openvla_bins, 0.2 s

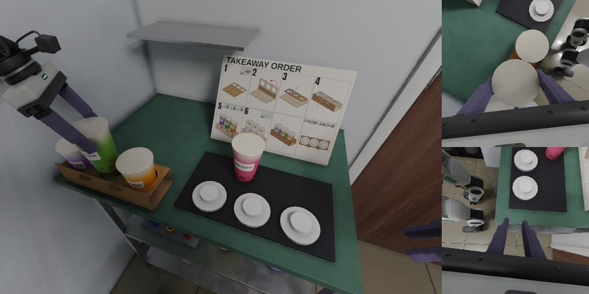R 346 171 355, -45 48 75, 42 -63 65, 30. L -314 -31 496, 32 62 71, 27 66 -70, 91. Base. Head 14 43. Camera 511, 0 -73 -69

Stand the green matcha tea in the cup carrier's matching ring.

128 128 128 128 128 128 59 130 144 149 128 128 128 176 128 128 128 128 128
